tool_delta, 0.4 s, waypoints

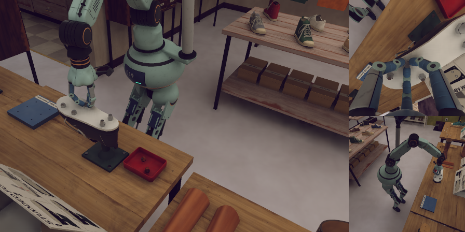R -274 590 811, 0 100 1, -26 0 -97, 12, tips 0 -14 146, 12 7 146, -13 7 146. Base. Camera 1561, 4 61 79, 100 -6 0

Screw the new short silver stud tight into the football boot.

R500500507500500600488t500508496i490494495m510494495 B500500500
